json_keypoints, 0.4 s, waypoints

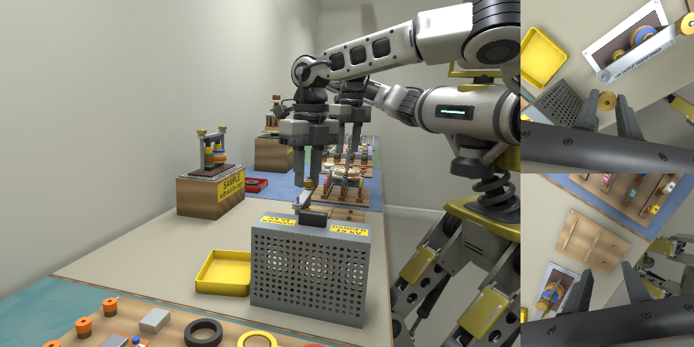R 284 -181 196, 0 0 -100, -98 -21 0, 41. L 497 70 172, 0 0 -100, -98 -21 0, 25. Base. Camera 739 704 335, -22 -95 -22, -98 22 2
{"right": {"points": [284.0, -180.5, 316.4, 314.4, -174.6, 196.4, 254.4, -187.4, 196.3]}, "left": {"points": [497.1, 69.1, 291.6, 474.8, 64.9, 171.7, 518.5, 74.5, 171.6]}, "base": [0.0, 0.0, 0.000]}

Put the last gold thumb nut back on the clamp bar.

{"right": {"points": [284.6, -181.0, 316.9, 314.9, -174.9, 197.0, 254.9, -187.8, 196.9]}, "left": {"points": [507.6, 54.4, 279.6, 498.3, 50.9, 159.6, 517.1, 58.9, 159.6]}, "base": [0.0, 0.1, 0.000]}
